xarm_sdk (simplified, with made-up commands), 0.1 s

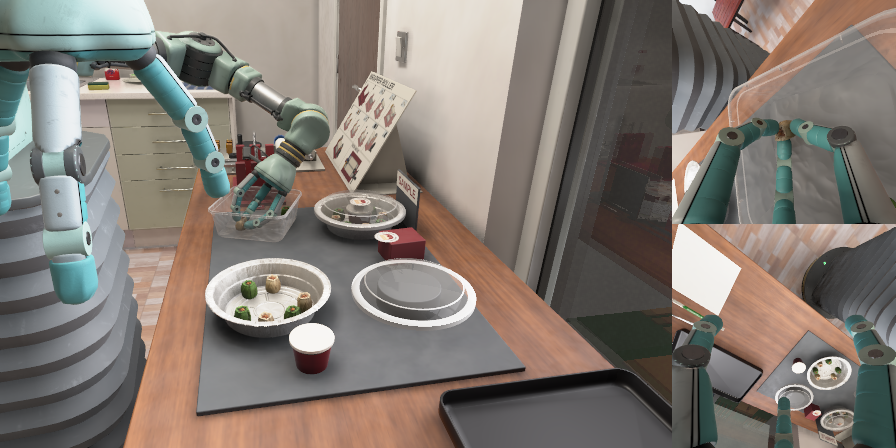R 270 -360 314, 0 0 -100, 0 100 0, 142, tips 0 -82 147, 71 41 147, -71 41 147. L 409 247 37, -65 -18 -74, 13 93 -34, 16, tips 0 17 147, 13 -8 146, -14 -7 147. Base. Camera 331 -656 425, 27 87 -41, 96 -29 2
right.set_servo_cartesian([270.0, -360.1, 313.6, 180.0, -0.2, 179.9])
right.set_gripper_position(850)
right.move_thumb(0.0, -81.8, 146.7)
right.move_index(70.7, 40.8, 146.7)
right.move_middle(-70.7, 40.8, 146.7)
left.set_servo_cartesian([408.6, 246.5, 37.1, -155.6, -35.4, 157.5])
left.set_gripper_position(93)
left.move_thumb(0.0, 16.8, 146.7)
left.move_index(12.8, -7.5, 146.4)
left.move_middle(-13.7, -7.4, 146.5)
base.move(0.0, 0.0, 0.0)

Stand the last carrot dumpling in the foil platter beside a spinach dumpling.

right.set_servo_cartesian([269.7, -360.1, 313.7, 179.9, -0.2, 180.0])
left.set_servo_cartesian([410.1, 247.0, 32.9, -155.7, -35.3, 157.4])
left.set_gripper_position(3)
left.move_thumb(0.0, 13.8, 145.6)
left.move_index(8.9, -5.7, 144.4)
left.move_middle(-9.2, -5.7, 144.4)
